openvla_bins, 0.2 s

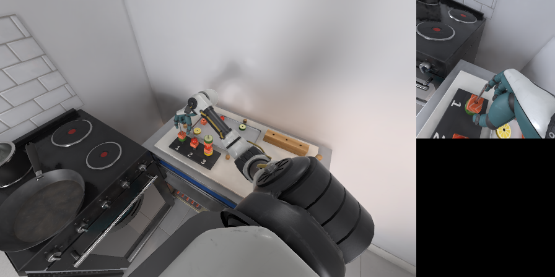R -129 -48 783, -17 80 58, -82 -44 36, 36, tips 15 11 125, 15 80 126, 6 43 69, -10 41 62, -22 40 56. Base. Head -43 50. Camera 689, 0 -63 -77

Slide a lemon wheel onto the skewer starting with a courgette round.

143 120 142 124 141 149 102 128 128 128 128 128 128 128 128 130 128 128 129 128 128 129 128 128 128 128 128
